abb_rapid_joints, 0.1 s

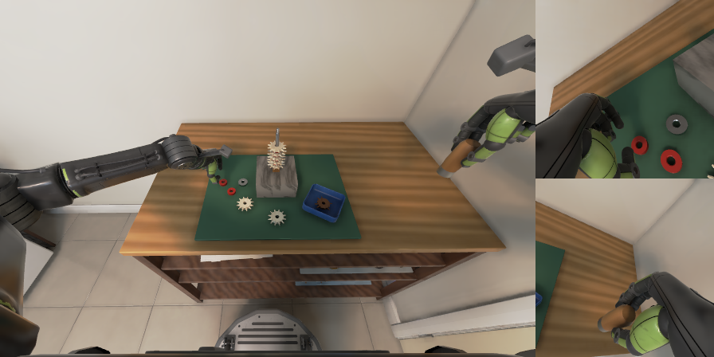R joints 133 82 -98 129 -98 100 -114, 370 -359 1110, 0 1 -100, 91 -41 0, 19, tips 14 28 124, 24 65 126, 6 60 124, -10 43 56, -22 42 51. L joints 77 46 -90 101 48 -58 69, 553 162 852, 0 -13 -99, -100 0 0, 16, tips 17 -25 106, 17 -69 107, 6 -44 75, -10 -40 66, -21 -40 60. Torso joints 383. Base. Head 0 49. Camera 100 -1 1349, 66 0 -75, 0 -100 0
T_ROB_R: MoveAbsJ [133.3,82.0,-97.6,128.6,-98.1,99.8,-114.4], vmax, fine, tool0;
T_ROB_R: g_MoveTo 19.3;
T_ROB_R: Set_thumb [14.3,28.0,124.4];
T_ROB_R: Set_index [24.0,64.6,125.6];
T_ROB_R: Set_middle [5.5,60.1,124.0];
T_ROB_R: Set_ring [-9.8,43.2,55.7];
T_ROB_R: Set_little [-22.3,42.0,50.5];
T_ROB_L: MoveAbsJ [77.0,45.8,-90.4,101.1,48.1,-57.9,69.4], vmax, fine, tool0;
T_ROB_L: g_MoveTo 16.1;
T_ROB_L: Set_thumb [16.9,-25.3,106.4];
T_ROB_L: Set_index [17.2,-69.0,107.4];
T_ROB_L: Set_middle [6.0,-43.7,74.6];
T_ROB_L: Set_ring [-10.2,-40.4,66.3];
T_ROB_L: Set_little [-20.9,-39.5,59.9];
Set_torso [382.8];
Set_base [0.0,0.0,0.0];
Set_head [-0.1,48.6];

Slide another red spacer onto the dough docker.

T_ROB_R: MoveAbsJ [133.3,82.0,-97.5,128.7,-98.1,99.8,-114.4], vmax, fine, tool0;
T_ROB_R: g_MoveTo 4.3;
T_ROB_R: Set_thumb [17.9,50.0,117.4];
T_ROB_R: Set_index [21.0,48.3,119.7];
T_ROB_R: Set_middle [6.1,55.5,122.5];
T_ROB_R: Set_ring [-9.9,43.4,55.6];
T_ROB_R: Set_little [-22.1,42.0,50.5];
T_ROB_L: MoveAbsJ [75.6,45.5,-90.7,100.4,46.5,-56.9,70.0], vmax, fine, tool0;
T_ROB_L: g_MoveTo 16.3;
T_ROB_L: Set_thumb [17.2,-24.8,106.1];
T_ROB_L: Set_index [17.1,-68.7,107.5];
T_ROB_L: Set_middle [6.0,-43.7,74.9];
T_ROB_L: Set_ring [-10.3,-39.7,65.6];
T_ROB_L: Set_little [-20.6,-39.5,60.0];
Set_base [0.0,-0.1,0.0];
Set_head [0.0,48.6];
